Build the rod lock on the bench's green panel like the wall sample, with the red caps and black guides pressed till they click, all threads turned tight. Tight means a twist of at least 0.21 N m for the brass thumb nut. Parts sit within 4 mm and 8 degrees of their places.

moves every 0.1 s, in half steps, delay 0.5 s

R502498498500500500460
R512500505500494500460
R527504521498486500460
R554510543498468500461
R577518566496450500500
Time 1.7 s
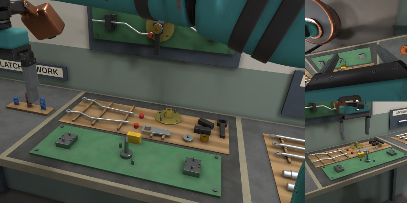C527 R428558360500600500403500524110

R592524579494436500500
R594526583492428500500
R590526580492424498500
R586524574494420498500
R580522568494420496500
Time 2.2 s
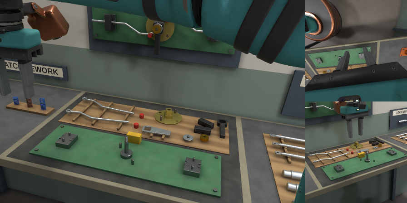C527 R433559365500600499401500513041

R575520566496420496500
R571520565496422494500
R571522563496422494500
R569522561496422492500
R567522559496422492500
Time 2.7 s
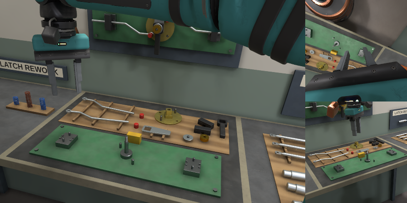C527 R452565382503600493409500459041

R567522557498422492500
R565522557498422492500
R565522557500420492500
R563522557500420492500
R565522557501420490500
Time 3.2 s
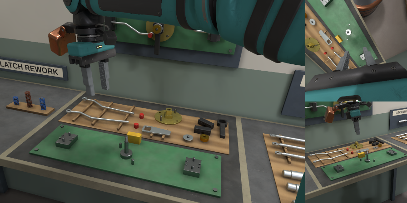C527 R467570397511599493447500415041

R565522557504422492500
R565524559504422492500
R565526559504422492500
R565528561506422492500
R565530563506422492500
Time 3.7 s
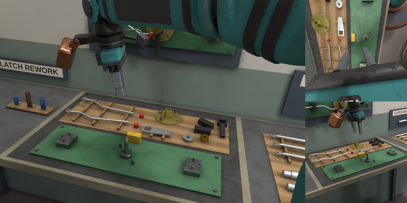C527 R481576409519598500504500400041

R569532565508422494500
R569536567508422494500
R574540570508422496500
R574546574508422496500
R574556580508424496500
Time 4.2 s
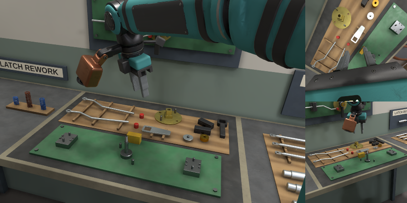C527 R494582423520597515559500419041

R572568582510426498500
R560570571508438498500
R541564554506456500500
R519544529504476500500
R507522514
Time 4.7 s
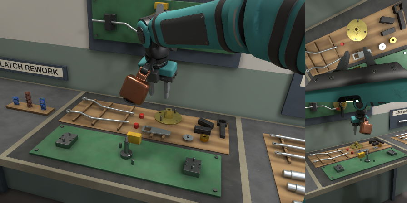C527 R509591438510595529594500465041

hold
R500498498500500500500
hold
hold
hold
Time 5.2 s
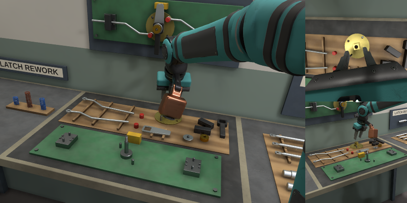C527 R519604451499594535600500502041

hold
hold
hold
hold
R502496496
hold
hold
R502496498
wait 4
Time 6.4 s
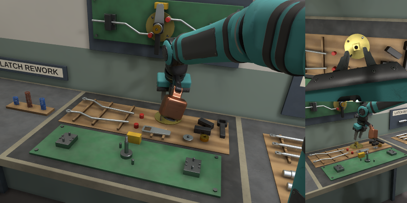C527 R519605451499594535600500502041

hold
R500510502
R500522506
R501538510
R501542512
R501540510
R502534508
R502522504
hold
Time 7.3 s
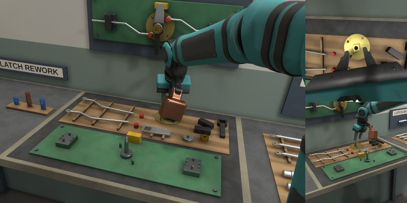C527 R519607452499594535600500502041

hold
hold
R500496500500500500460
hold
hold
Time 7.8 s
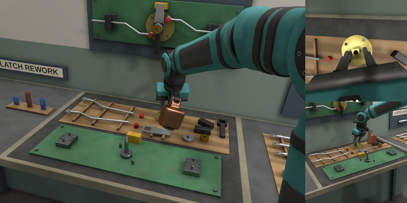C527 R519615454499594535600500502041

hold
hold
hold
R502476496
R500452492500502500500
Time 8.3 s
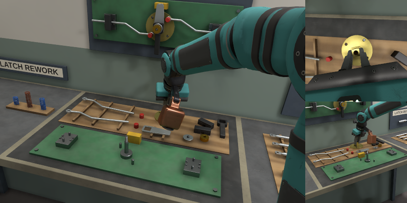C527 R519615455499594535600500502022

R487422471502504500500
R471406445502508500500
R454412418502512500500
R443424401500514500500
R436446391500516502500
R434458385500516502500
R432468383500516502500
R432474379500516500500
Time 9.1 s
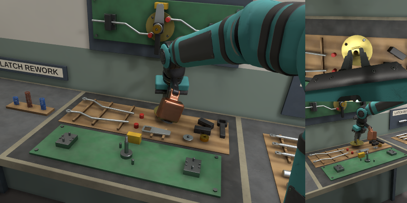C527 R517606451500594535600500500022

R430480379500516500500
R430486379500516500500
R430492379498514502500
R434500385498512502500
R447510405498508502500
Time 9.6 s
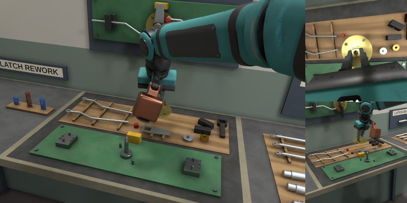C527 R504594428504594535599500488022

R463518432500506502500
R480516463
R491510482
hold
hold
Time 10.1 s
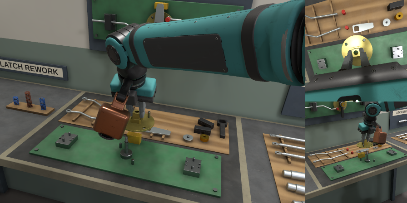C527 R489592403508594534597500477022

hold
hold
hold
hold
hold
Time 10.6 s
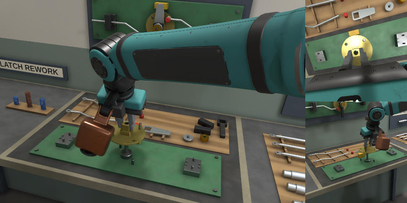C527 R484595394508594534597500474022

R500496500
R500500500
R500504500
R502508498
R502508498
R502510498
R502510498
R502510496
R500508496
R500508496
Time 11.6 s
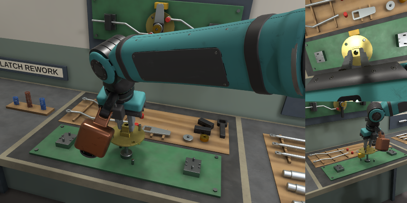C527 R484597395508594534597500474022

R500508498
R502510498
R502508498
R502510498
R502508498
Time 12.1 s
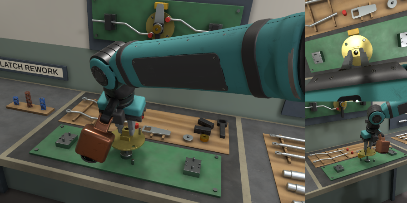C527 R484600395508594534597501474022

R502510498
R500508498
R500510498
R500508498
R502510496
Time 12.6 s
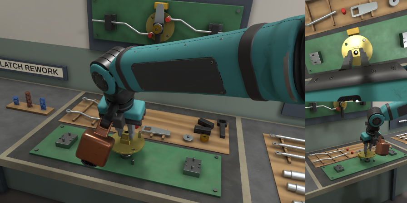C527 R484603395508594534597500474022

R502508496
R502510498
R500510498
R502510498
R502510498
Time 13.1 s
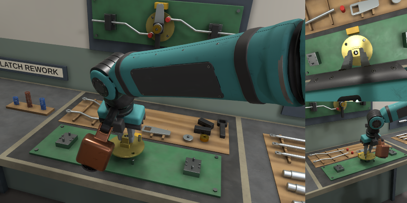C527 R484606395509594534597500474022

R502508498
R500508498
R500506498
hold
hold
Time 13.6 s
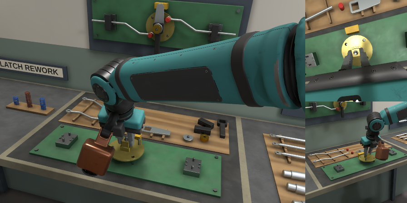C527 R484609395509594534597500474022

hold
R502498498500500500510
R502496498
hold
hold
hold
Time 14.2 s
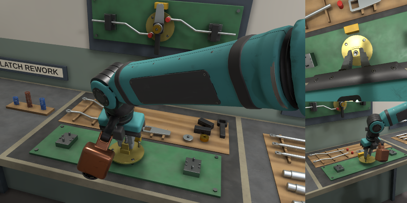C527 R484611395509594534597500474022

hold
R500476498500502500500
R500452500498506500500
R495414512492524502500
R492394530484544507494
R481392557479562511500
R474406577477572513500
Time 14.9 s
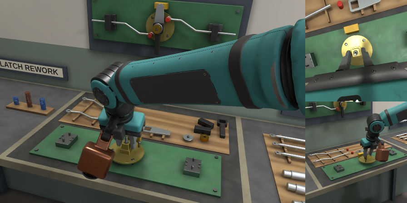C527 R484611395509594534597500474032

R467430592477578517500
R465450596479580519500
R465468596483580521500
R467480596485578523500
R467492594489578525500
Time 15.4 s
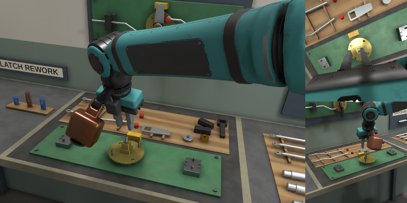C527 R483595399512596524589501455026

R467500592491578528500
R464508590495578528500
R464514590498578530500
R462524590502578530500
R460532590505578530500
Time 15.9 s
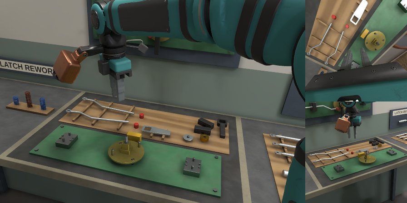C527 R475584419505600503549500413026

R460542590509578528500
R458554590511578527500
R456572588515576525500
R454586582517572523500
R461584564517556517500
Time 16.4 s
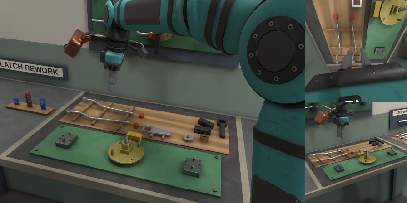C527 R467586439485599501492499400026

R470570542513538511500
R485542519508520506500
R494518506
R500502500
hold
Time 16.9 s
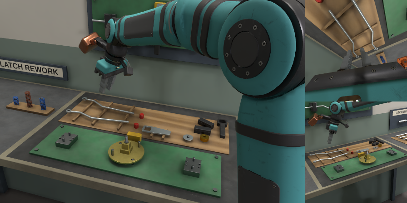C527 R458599459472594521439499421026

hold
R494516504
R489536511
R485552515
R485550515
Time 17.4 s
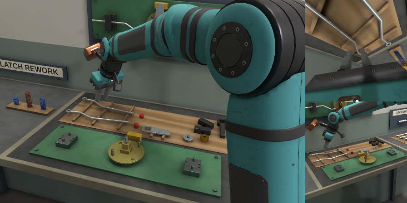C527 R454609465472591531426500433026

R490534508
hold
R500500500
hold
R502496498500500500474
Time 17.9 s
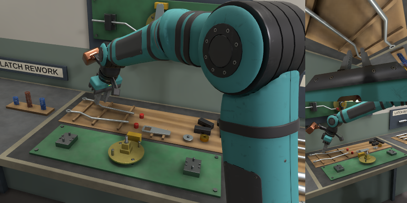C527 R452615467472591531426500433026

hold
hold
hold
hold
hold
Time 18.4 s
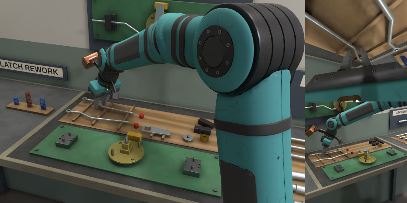C527 R451619468472591531426500433025

R502478498
R506458492
R522440469
R543436442
R564444417500498500500
R573456406
R577470400
R577478400500498500500
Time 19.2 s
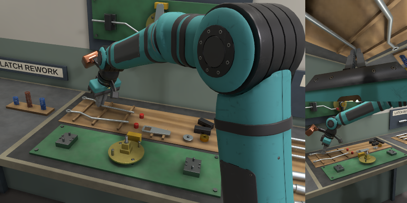C527 R451616468472591530426500433007

R577482398500496500500
R579484396
R579486396500496498500
R579490396
R579492398500496498500
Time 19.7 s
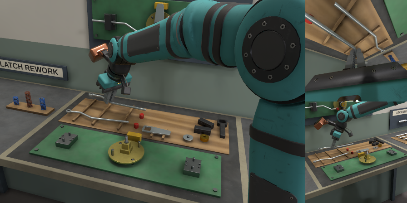C527 R463606452471591530427500432007

R579494396
R579496396498496500500
R579498396
R579502398
R577506398500498498500
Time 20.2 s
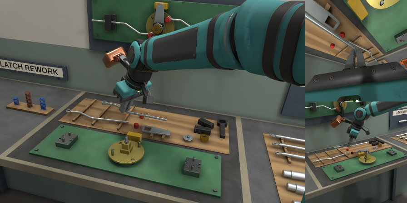C527 R480603431471591530429500430007

R577510398500496498500
R573516404
R558524423
R537530448
R519524473
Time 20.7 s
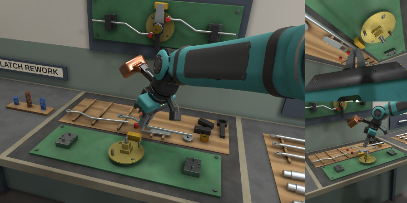C527 R497603409470591529430500429007

hold
hold
hold
hold
hold
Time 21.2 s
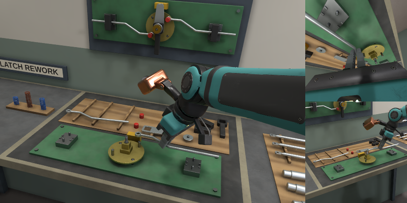C527 R511607391470591529431500427007

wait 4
R498498500
R498502500
R498506500
R500510498
R500512498
R500512498
R500512498
R500512498
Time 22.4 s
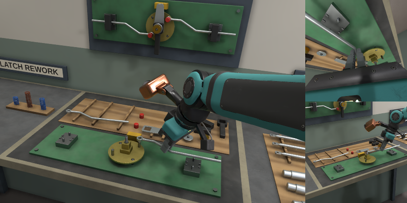C527 R512609390470591528431500427007

R500512498
R500512498
R500512498
R500510498
hold
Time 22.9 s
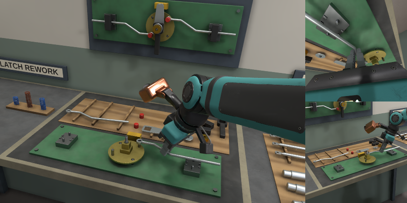C527 R512612390470591529431500427007

R500502498
hold
hold
hold
R500498500500500500511
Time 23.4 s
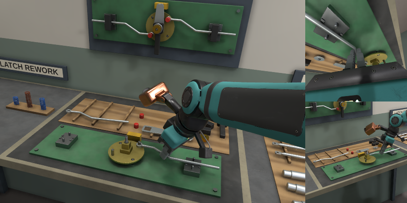C527 R512615390470591528431500427007

hold
hold
hold
hold
hold
R498476498500502500500
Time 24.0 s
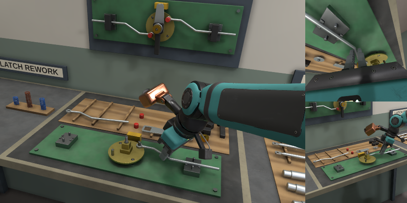C527 R512616390470591528431500427018

R494456502500508500500
R473442519498528498500
R452446538494550496508
R435458553492568494500
R431470558490574495500
R433480553490578497500
R434484551490580497500
R438488547490582499500
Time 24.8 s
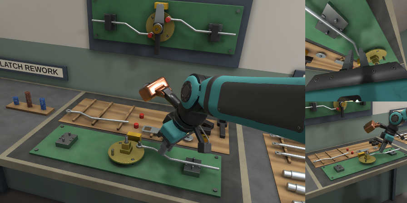C527 R511610391472591530428500431018

R440490547490582499500
R444492545490582501500
R446492545490582502500
R446494543490582504500
R448494543490582506500
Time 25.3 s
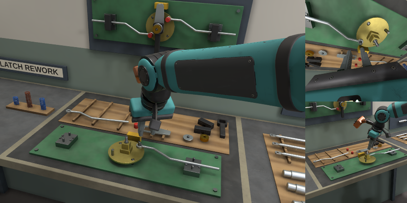C527 R497604402492594532402500478026

R448496541490582506500
R450496541490580508500
R448498541490580508500
R448498543493580510500
R448498543493582510500
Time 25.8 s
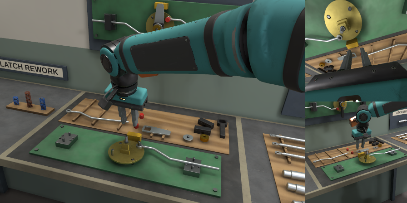C527 R484603412510597524408500538026

R446498543495582510500
R444500545497580512500
R442502547499580512500
R440504549501580512500
R438506551501582512500
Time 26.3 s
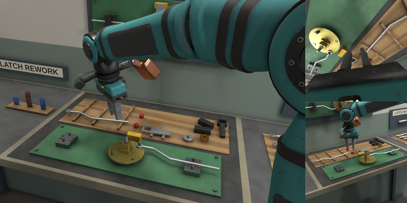C527 R472602422514599509446500584026

R433510555503580512500
R431516560503576512500
R438522551502562510500
R454528538502546508500
R473522519502526504500
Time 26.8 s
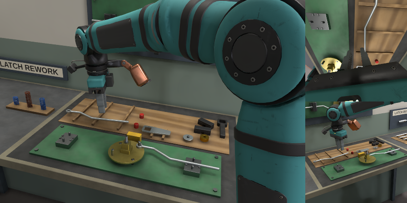C527 R460603432508600500505500600026

R488512507502512502500
hold
R502496498
hold
hold
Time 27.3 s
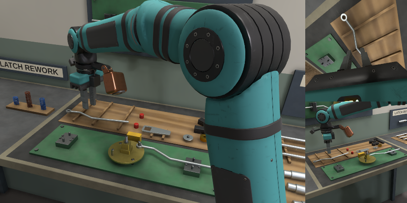C527 R446607443501600499554500584026

hold
R502518498
R502538498
R502556498
R500554498
R500536498
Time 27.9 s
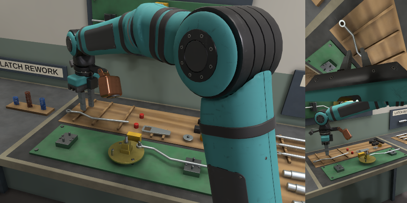C527 R445609445500600500558500581026

hold
R502502498
hold
R502496498500500500474
hold
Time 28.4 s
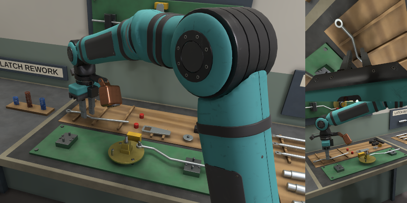C527 R445618445500600500558500581026

hold
hold
hold
hold
R502480498500496500500
R502462494500488500500
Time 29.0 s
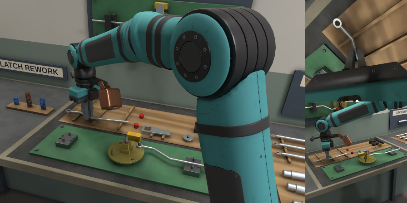C527 R445620445500600500558500581007

R505448484500468500500
R507448472502448500500
R510456461502432500500
R512464455502424500500
R512474453500420500500
R512480453500420500500
R512484455500420500500
